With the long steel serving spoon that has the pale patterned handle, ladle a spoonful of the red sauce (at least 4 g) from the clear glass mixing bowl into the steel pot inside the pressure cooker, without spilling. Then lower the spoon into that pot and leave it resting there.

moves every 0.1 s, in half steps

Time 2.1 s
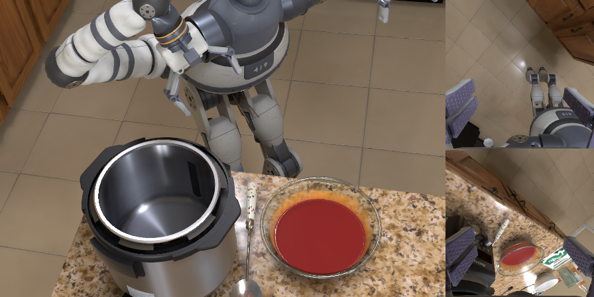C550 R478744495541590486583469547120e404735510 L584744550500600500416500445120e594719609

hold
R500502498500496502500
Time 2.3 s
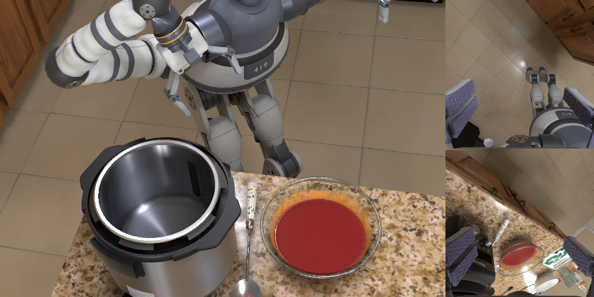C550 R478744495541590486583470547120e404735510 L584744550500600500416500445120e594719609

R503504497497492503491
R506508493492478509500
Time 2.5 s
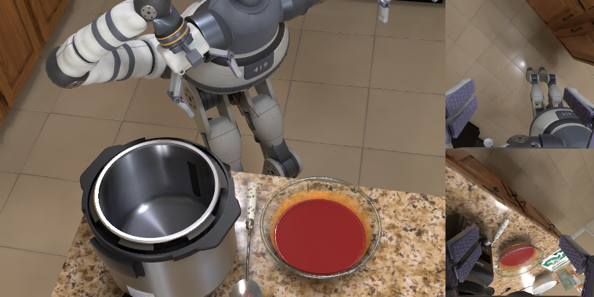C550 R479744494540591486581472551111e404735510 L584744550500600500416500445120e594719609

R508514490487460514491
R512518484484446519500
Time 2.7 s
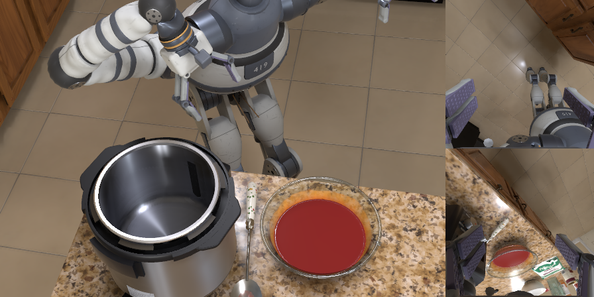C550 R480746493537592488573479566102e405735509 L584744550500600500416500445120e594719609

R512522480481436523491
R512522480479434524500
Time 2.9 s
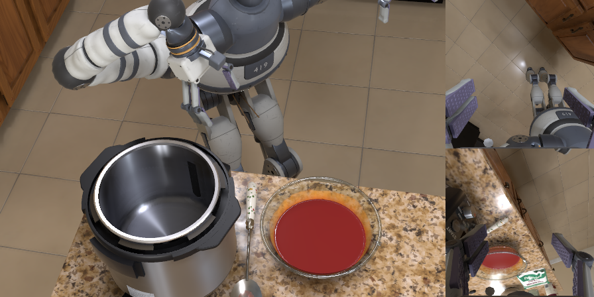C550 R481748491531594490556490582094e408734507 L584744550500600500416500445120e594719609

R514522481479434524492
R514522481479432524500
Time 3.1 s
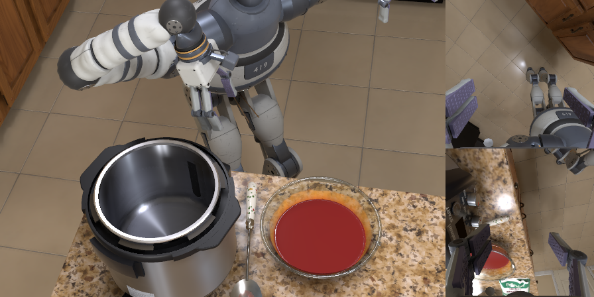C550 R483751489525596490534501594086e412732505 L584744550500600500416500445120e594719609

R515524479477432524491
R513524478477432524500
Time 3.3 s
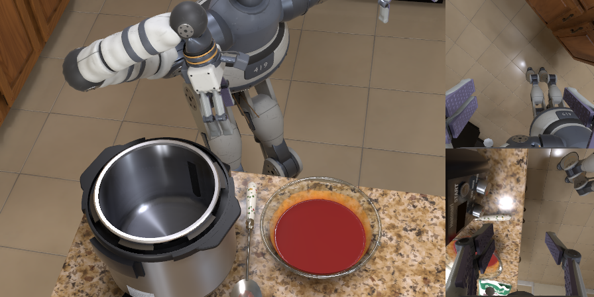C550 R484753486520597487510511599077e415732503 L584744550500600500416500445120e594719609

R513522478478432526491
R515522479478432526500
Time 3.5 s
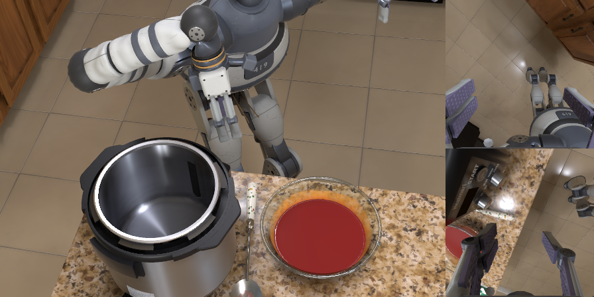C550 R486755484514598484483518597068e418731502 L584744550500600500416500445120e594719609

R515522479479434524492
R513522478479434524500
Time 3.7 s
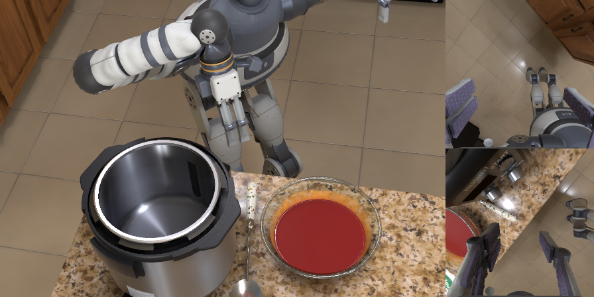C550 R487758482509597479459523588060e421731500 L584744550500600500416500445120e594719609

R512522480479432524491
R515522479477432524500
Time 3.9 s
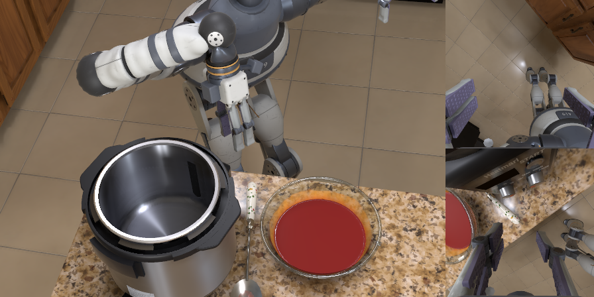C550 R488760480507596474436524573051e422731499 L584744550500600500416500445120e594719609

R515522479479434522492
R515522479479432524500
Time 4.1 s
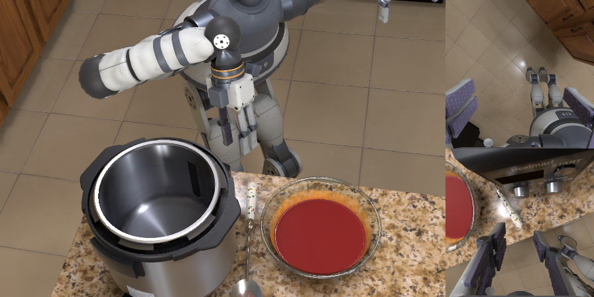C550 R490763477506594468418523553043e424732498 L584744550500600500416500445120e594719609

R515522479479432524495
R515524479481440521500
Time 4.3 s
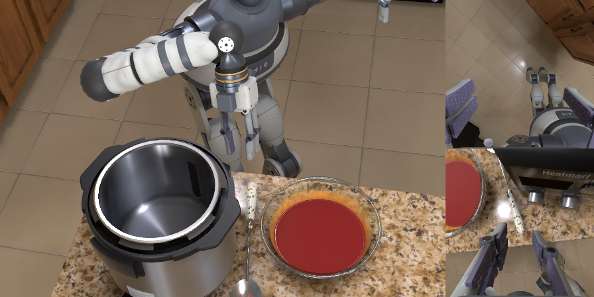C550 R492765475506592462406518530037e424733497 L584744550500600500416500445120e594719609

R513532476484450517500
R510542473489466512500
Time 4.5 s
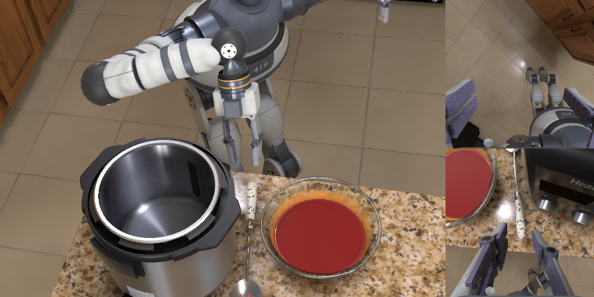C550 R493769472507591458402514513037e424735496 L584744550500600500416500445120e594719609

R508554473494484507500
R506558473498494502500
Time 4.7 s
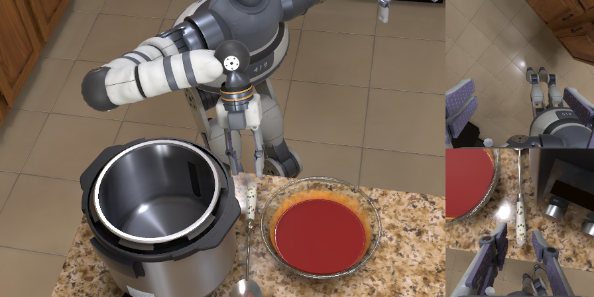C550 R494775469507590457401511508037e424738494 L584744550500600500416500445120e594719609

R503554474
R502540480
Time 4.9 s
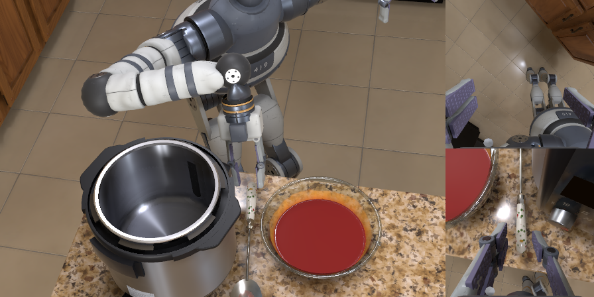C550 R494780467507590457401512508037e424740493 L584744550500600500416500445120e594719609

R502526488
R501510494
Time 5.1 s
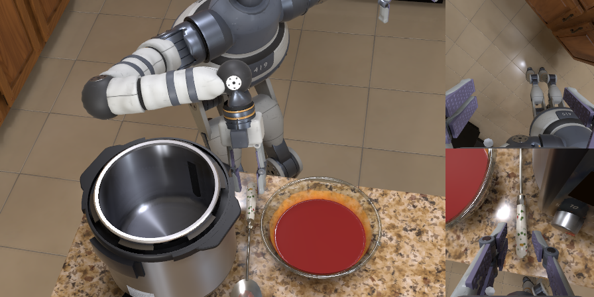C550 R494782466507590457401512508037e424741493 L584744550500600500416500445120e594719609

R500504498
hold
hold
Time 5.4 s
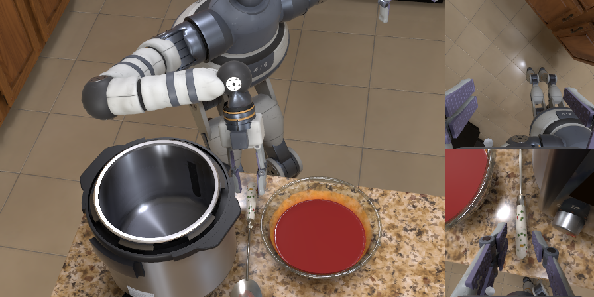C550 R494783465508590457401512508037e424742493 L584744550500600500416500445120e594719609

hold
R500502500
R500506498
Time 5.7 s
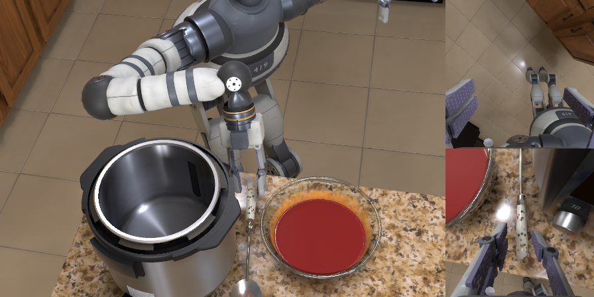C550 R495783465508590457401512508037e424742493 L584744550500600500416500445120e594719609

R501510496500498500500
R501512496
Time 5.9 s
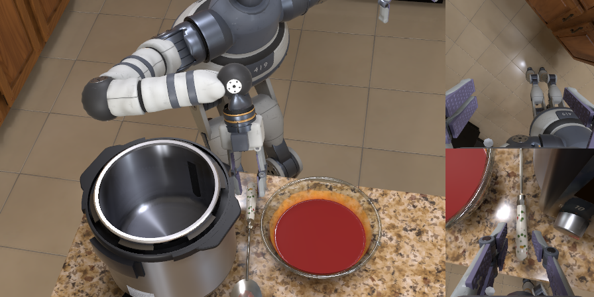C550 R495784465508590457401512507037e423742492 L584744550500600500416500445120e594719609

R501512496498498500500
R501512496498498500500
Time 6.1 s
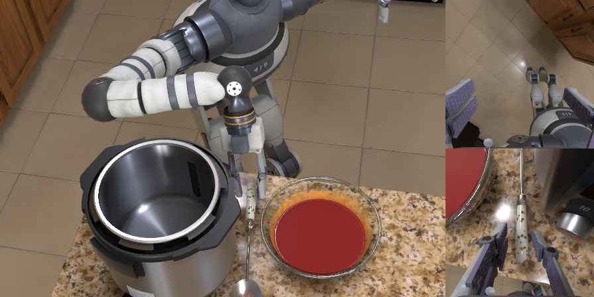C550 R495785465508590457401512506037e423743492 L584744550500600500416500445120e594719609

R500512498
R500512500
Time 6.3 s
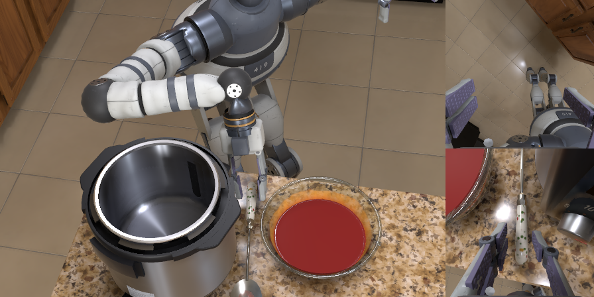C550 R495787464508590457401512506037e423743492 L584744550500600500416500445120e594719609

R500510500
R500510500
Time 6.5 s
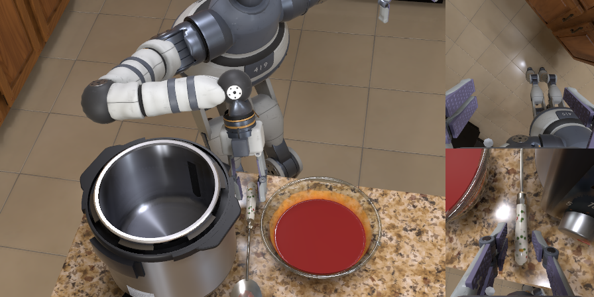C550 R495788464508590457401512506037e423744492 L584744550500600500416500445120e594719609

R500512500
R500512500
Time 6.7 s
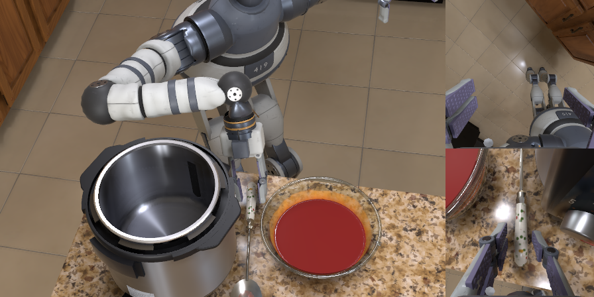C550 R495789464508590457401512506037e423744492 L584744550500600500416500445120e594719609

R500512500
R500512500
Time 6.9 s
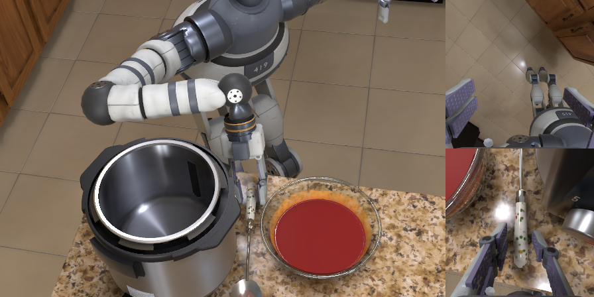C550 R495790464508590457401512506037e423745492 L584744550500600500416500445120e594719609

R500512500
R500512500
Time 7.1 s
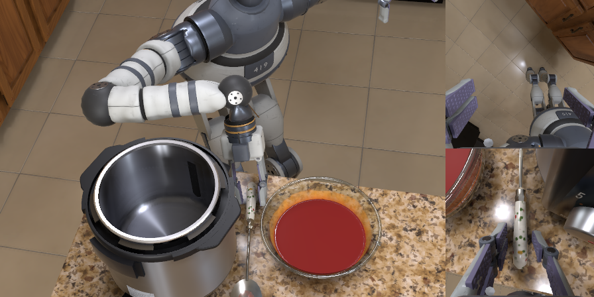C550 R495791464508590457401512506037e423745491 L584744550500600500416500445120e594719609

R500512500
R500500500
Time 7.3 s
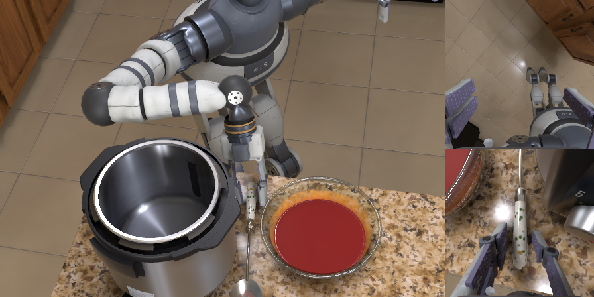C550 R495791464508589456401512506037e423745491 L584744551500600500416500445120e594719609

hold
hold
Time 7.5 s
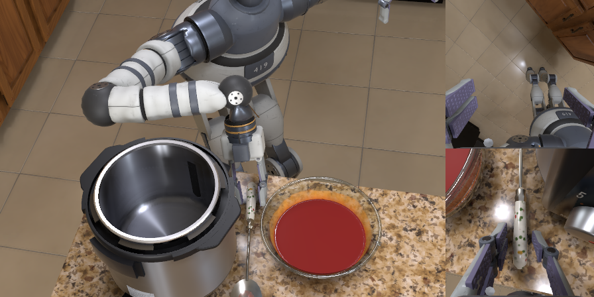C550 R495791464508590457401512506037e423745491 L584744550500600500416500445120e594719609

hold
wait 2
R500500500500500500462
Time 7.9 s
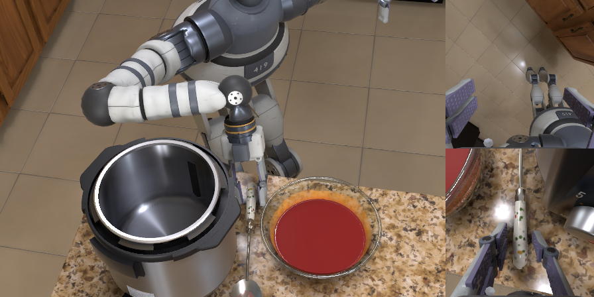C550 R495791464508590457401512506037e423745491 L584744550500600500416500445120e594719609

hold
hold
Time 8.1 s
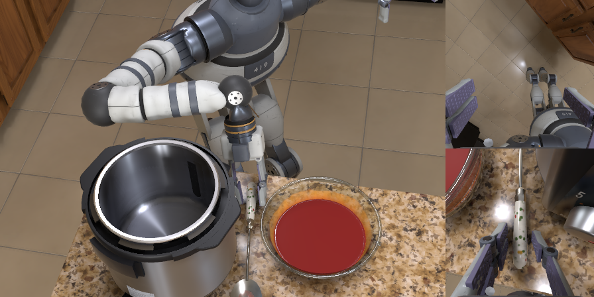C550 R495791464508590457401512506030e423745491 L584744550500600500416500445120e594719609

hold
hold
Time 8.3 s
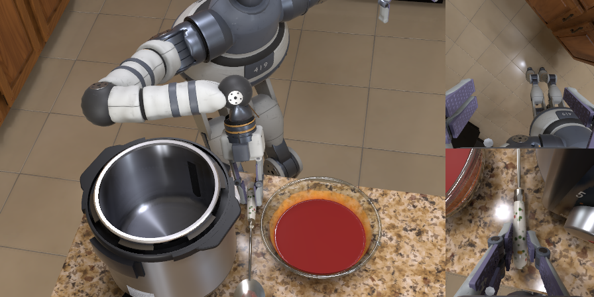C550 R495791464508590457401512506020e423745491 L584744550500600500416500445120e594719609

hold
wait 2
R500488498
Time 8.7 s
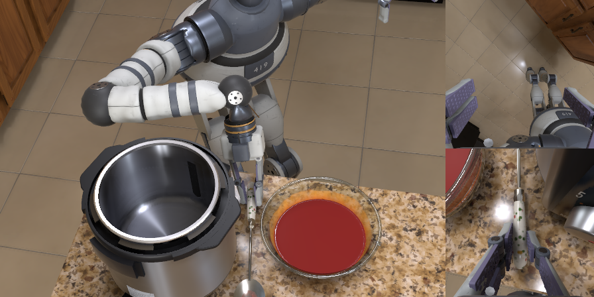C550 R495791464508590457401512506020e423745491 L584744550500600500416500445120e594719609

R500472498500502500500
R502442498500504500500
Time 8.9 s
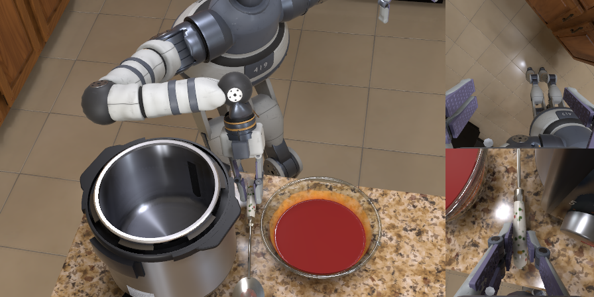C550 R495787464508590457401512507020e423744492 L584744550500600500416500445120e594719609

R504416501
R503400503
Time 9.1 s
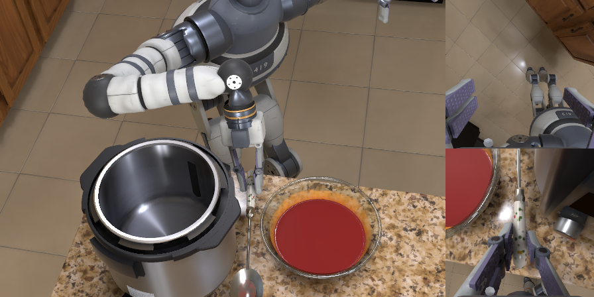C550 R495780464508590457401512508020e424741493 L584744550500600500416500445120e594719609

R501404504
R498424518498492500500
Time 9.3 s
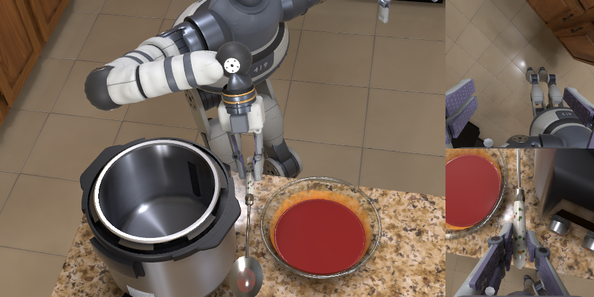C550 R495768465508590457401512507020e426737494 L584744550500600500416500445120e594719609

R495452534498480500500
R492478547498472502500
